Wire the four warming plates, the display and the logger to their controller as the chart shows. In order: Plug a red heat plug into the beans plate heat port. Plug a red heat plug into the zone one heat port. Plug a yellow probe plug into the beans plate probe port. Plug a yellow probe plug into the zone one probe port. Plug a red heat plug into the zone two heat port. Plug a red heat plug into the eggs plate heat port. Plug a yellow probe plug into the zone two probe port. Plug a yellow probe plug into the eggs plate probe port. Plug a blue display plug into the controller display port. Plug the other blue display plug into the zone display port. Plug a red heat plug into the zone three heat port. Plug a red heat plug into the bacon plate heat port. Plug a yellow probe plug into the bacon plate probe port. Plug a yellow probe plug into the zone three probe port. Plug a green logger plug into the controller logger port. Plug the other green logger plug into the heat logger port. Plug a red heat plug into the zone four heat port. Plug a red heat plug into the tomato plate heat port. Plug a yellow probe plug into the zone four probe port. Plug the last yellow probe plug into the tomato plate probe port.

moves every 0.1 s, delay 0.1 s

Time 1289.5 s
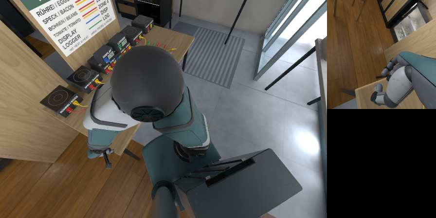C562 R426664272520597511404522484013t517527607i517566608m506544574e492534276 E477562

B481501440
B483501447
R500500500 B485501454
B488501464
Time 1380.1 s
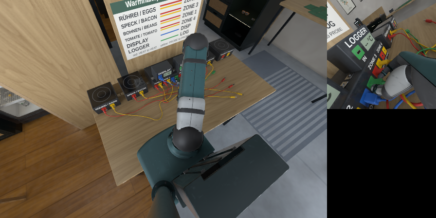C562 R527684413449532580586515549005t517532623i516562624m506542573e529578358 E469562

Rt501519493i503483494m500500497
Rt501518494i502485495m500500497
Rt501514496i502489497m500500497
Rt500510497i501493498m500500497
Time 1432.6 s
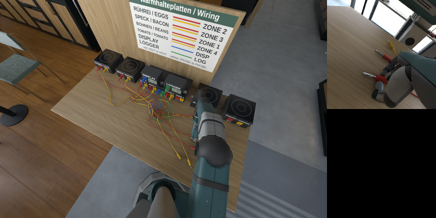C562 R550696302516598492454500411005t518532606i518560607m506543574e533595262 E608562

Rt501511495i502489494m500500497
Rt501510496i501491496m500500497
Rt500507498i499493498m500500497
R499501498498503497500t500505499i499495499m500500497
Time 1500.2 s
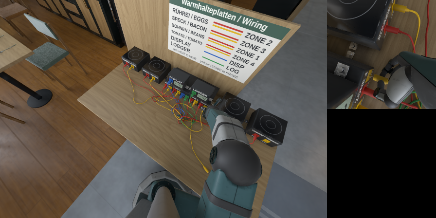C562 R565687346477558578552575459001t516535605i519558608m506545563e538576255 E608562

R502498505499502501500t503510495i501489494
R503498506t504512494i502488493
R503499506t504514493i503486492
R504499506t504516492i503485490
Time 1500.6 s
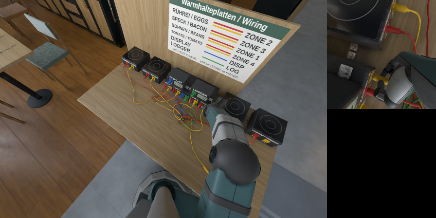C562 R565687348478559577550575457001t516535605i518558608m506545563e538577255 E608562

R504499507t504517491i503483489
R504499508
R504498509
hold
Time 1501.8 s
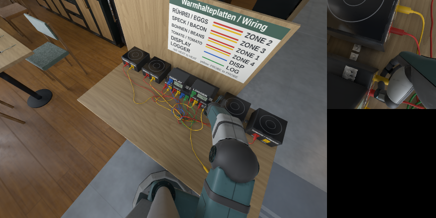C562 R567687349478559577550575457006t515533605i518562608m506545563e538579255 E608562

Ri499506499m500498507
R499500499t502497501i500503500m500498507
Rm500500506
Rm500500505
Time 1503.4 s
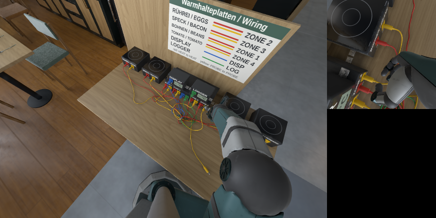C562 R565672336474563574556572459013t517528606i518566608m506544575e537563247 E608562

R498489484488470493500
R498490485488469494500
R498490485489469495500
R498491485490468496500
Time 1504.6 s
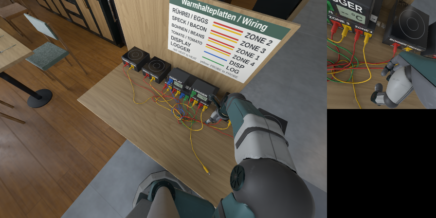C562 R561664311451580465565560546013t517528606i518566608m506544575e539560243 E608562

R495501486493468504500
R495501485494468505500
R495501485495468505500
R495501484495467506500
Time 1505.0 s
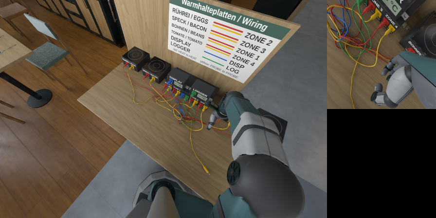C562 R559664305467574441538567563013t517528606i518566608m506544575e539561244 E608562

R495500484494467507500
R495500484495468508500
R494501484495468508500
R494501483496468509500
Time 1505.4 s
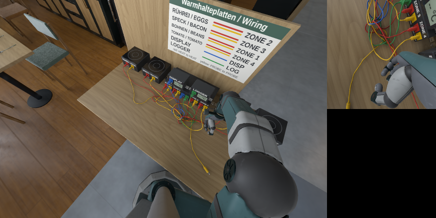C562 R558664297493567426496574567013t517528606i518566608m506544575e538562246 E608562

R495500483496468510500
R495500483496469511500
R494500482496469511500
R495499482497469512500
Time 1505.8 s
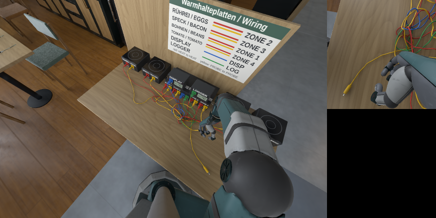C562 R556664290520563425455574551013t517528606i518566608m506544575e537562246 E608562

R495499482497470513500
R496500482497470514500
R496501481497470515500
R496502480497471515500
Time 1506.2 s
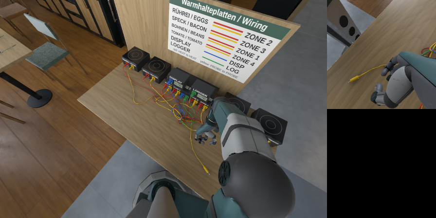C562 R555665281542568439422561514013t517528606i518566608m506544575e534560245 E608562

R496503480497472516500
R496504481498472517500
R497506481498472518500
R497507480498472519500
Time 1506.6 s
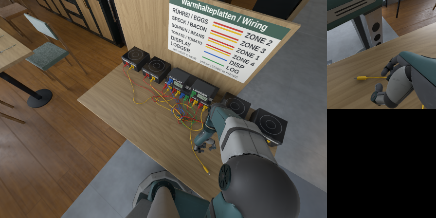C562 R554666274546576454411542480013t517528606i518566608m506544575e534558244 E608562

R498507480499473520500
R499507480499475521500
R499512480499476521500
R499519483500480519500
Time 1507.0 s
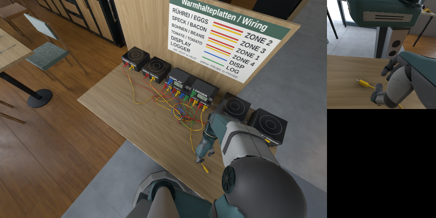C562 R553672265533590472420511441013t517528606i518566608m506544575e535558243 E608562

R499527489500486513500
R499533494500493507500
R499529498500497503500
R500520500
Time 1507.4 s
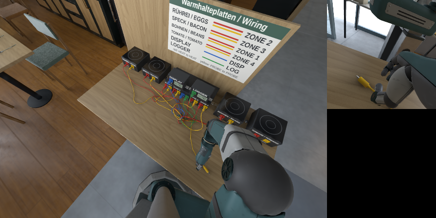C562 R552683261524594475428500430013t517528606i518566608m506544575e538563246 E608562

R500510500
hold
hold
hold
R504502494500502500500
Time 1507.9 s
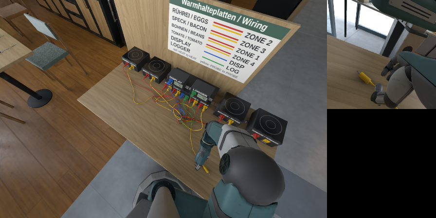C562 R552687262524594476428500430013t517528606i518566608m506544575e539567249 E608562

R509505488500504500500
R513508485500506500500
R514510484500506500500
R509512489500504500500
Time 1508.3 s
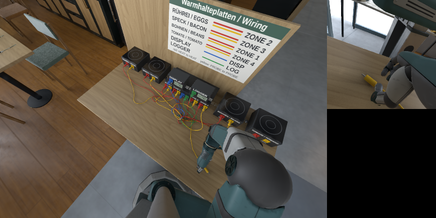C562 R556690257522594474424500435013t517528606i518566608m506544575e544568247 E608562

R504513495500502500500
R501513498
R500511499
R500506500
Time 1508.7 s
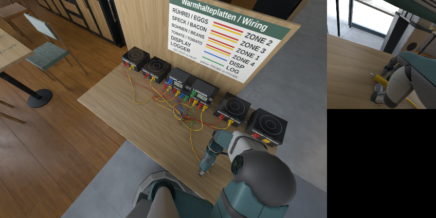C562 R558695254521594473422500438013t517528606i518566608m506544574e547572248 E608562

hold
Rt500505500i500495500
hold
R499503500i500495500
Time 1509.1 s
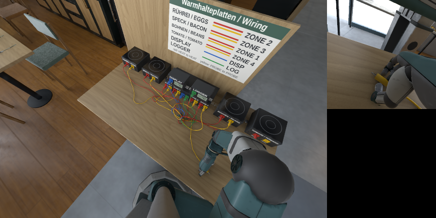C562 R558696254521594474422500438011t517528606i518565608m506544573e547572248 E608562

hold
Ri500498500
Rt500498501i500499500
Rt500504498i501494497m500499500
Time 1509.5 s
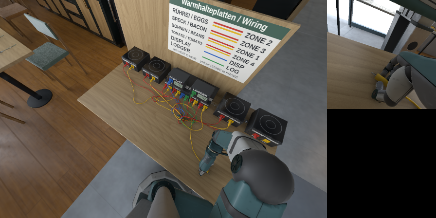C562 R558696254521594474422500437005t517532606i518561608m506544573e547571248 E608562

Rt501510495i502488494m500500497
Rt502513493i503487492
Rt501510495i502491495m500500497
R499502500498502499500t501509497i501491497m500500497
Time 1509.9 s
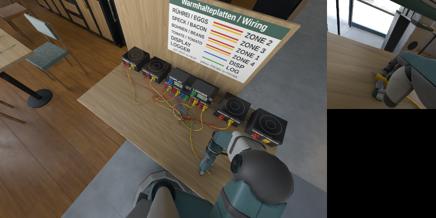C562 R558696254521594474422500438002t518534605i519557606m506544570e547572248 E608562

R499501500496505497500t500507498i499493498m500500497
R499501500493507495500t500505499i499494498m500500497
R500502501491509494500t501503499i500496498m500500497
R500503501491509494500t501501500i500497499m500500497
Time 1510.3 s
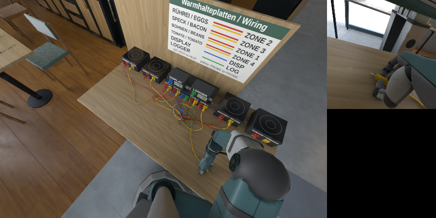C562 R558696254523591467418500443001t517535605i519558607m506544567e547574249 E608562

R500503500492508495500t501500500i501498499m500501498
R500502500495505497500t501504498i501494497m500501500
R500502500498502498500t501511495i502488494m500500501
Rt502515492i503484491
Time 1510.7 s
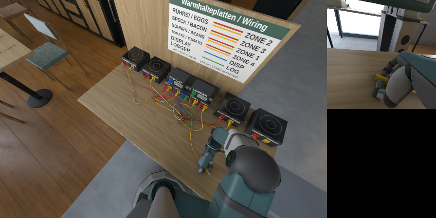C562 R558696254525585454412500452002t518535605i519559607m506545564e548578251 E608562

Rm500500499
Rt502516492i503484492
hold
hold
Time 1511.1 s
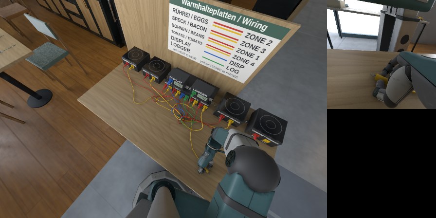C562 R558696254525585454412500452001t518535605i519557606m506544564e548578251 E608562

R500493500
R500484500
R499478502499502497500t502515492i502485491m500501499
R497474506499504494500t502511495i502489494m500501498
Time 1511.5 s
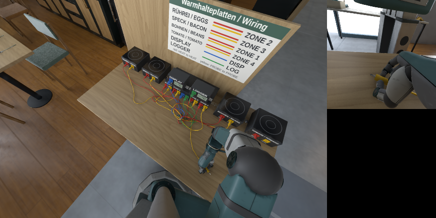C562 R558692254525585454412500452001t517535605i519557608m506545563e547576250 E608562

R495470513500507488500t502506497i501493496
R494466518500511483500t502507497i500492495
R493464521500514481500t502510496i499490494
R494466522501516480500t502511494i500488492m500500501
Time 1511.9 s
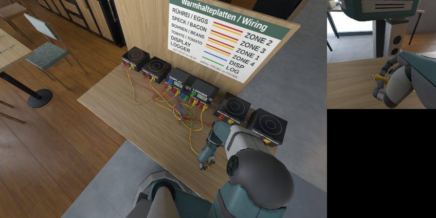C562 R557679259534580450409516463002t518535606i521557608m506546562e542566247 E608562

R496471520502520480500t502513493i501486491
R498476518502523479500t503515492i500485490
R501482516503525480500t503517491i499484490
R503486515504526481500
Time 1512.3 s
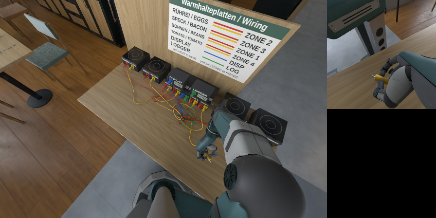C562 R555665268541569440411545491002t517535605i520557607m506546562e536558243 E608562

R504487513504527482500
R504487512504528483500t504517491
R504487513504529484500
R504487513505529485500
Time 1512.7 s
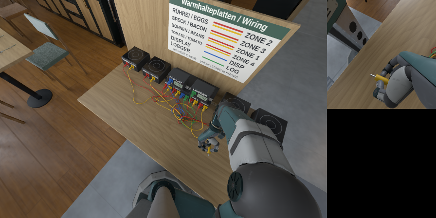C562 R556658274530562427435569532001t518535605i519557607m506546563e535554239 E608562

R504487513505529486500
R504487512505529488500
R505489510506529488500
R506490508506530489500
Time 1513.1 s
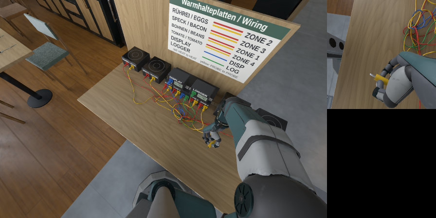C562 R556653279511563423465575556001t518535605i519557607m506546563e535551236 E608562

R507492506506531490500
R509496504506531491500
R510498502507531492500
R510498500507531493500t503515492i503486491
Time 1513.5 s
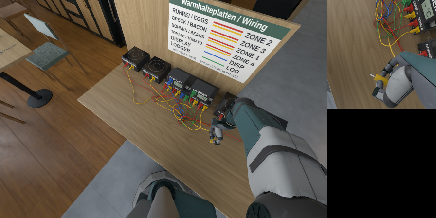C562 R559651282486570430507572569001t518535605i519557607m506546563e536547230 E608562

R510498500507531494500t503516491i503484490
R510499500508531494500t502515492i503486491
R510499500508531495500t502511495i502489494
R509499500508531496500
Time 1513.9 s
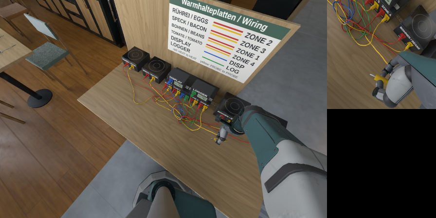C562 R562650283464579450547562564002t518535605i519557607m506546563e536542224 E608562

R509499499509531497500t502509496i502490495
R509499498510531497500t502508496i502492495
R510499498510531498500t501510496i502490494
R509500499510531499500t501508497i501492495
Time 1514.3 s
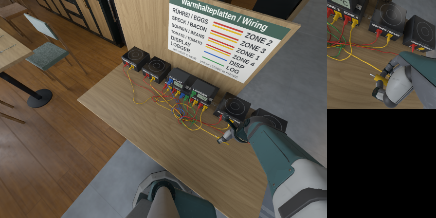C562 R567650285451586487578550538002t519534606i519557608m506546563e534538216 E608562

R509500499511530500500t501507497
R509500498512530500500t502508496
R510501497513530501500t502510495i502490494
R513502497513529502500t501507497i502492496
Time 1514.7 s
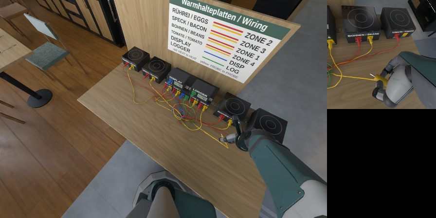C562 R570650286453585525588547506002t519534606i518557608m506546563e532535211 E608562

R521506496510526502500
R529509494508522502500
R534511494505516501500t501508496i501491494
R535511493503511500500
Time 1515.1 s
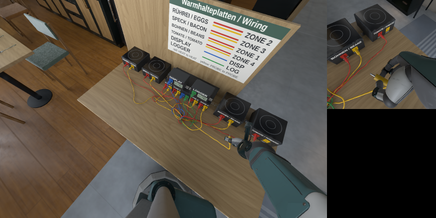C562 R579652286464578551585550483002t519534606i519557608m506546563e534536211 E608562

R536511493502510500500t501510495i502490493
R536511492501509500500t501512495i502488493
R536511492501508500500t501510496i502490494
R536512492501508500500t501508497i498491495
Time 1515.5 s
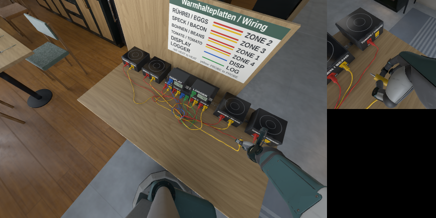C562 R596658283473577559581551470002t518534606i524556608m506546563e544541215 E608562

R536512492501508500500t502507497i496492495
R536511493501508500500t502509496i499490494
R535511493502508499500t502511494i502489493
R533510493502507499500t502513493i503488492
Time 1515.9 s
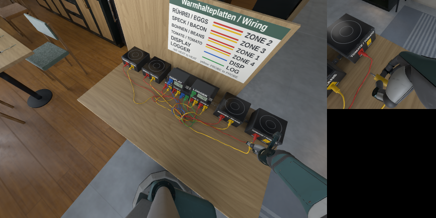C562 R612663281480575563576552461002t519534606i518557608m506546563e553547217 E608562

R528508493501506500500t502515492i503486491
R521506495501504500500t501513494i503488493
R511503497t500512494i502489493
R504501498500501500500t500507497i501492496m500500499
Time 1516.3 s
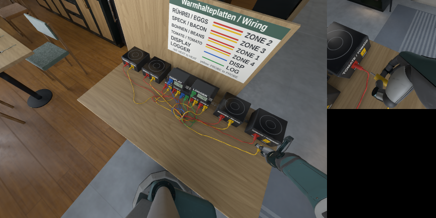C562 R622667279486575565573552456002t519534606i518557607m506546563e558550218 E608562

Ri501493496
hold
Rm500500501
hold
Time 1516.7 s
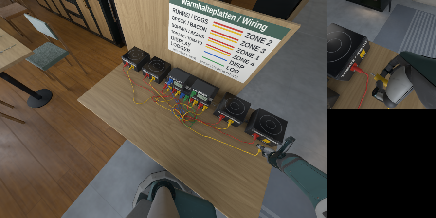C562 R623667279486575565573552456002t519534606i518557608m506546562e558550218 E608562

hold
hold
hold
hold
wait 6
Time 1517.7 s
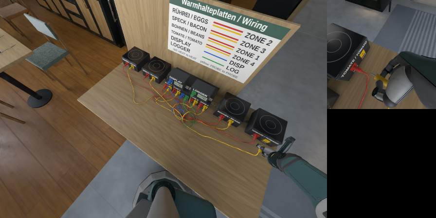C562 R623667279486575565573552456002t519534606i518557608m506546563e558550218 E608562

hold
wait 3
R506505500499499500500
R514511500497498501500
R523517499496497502500
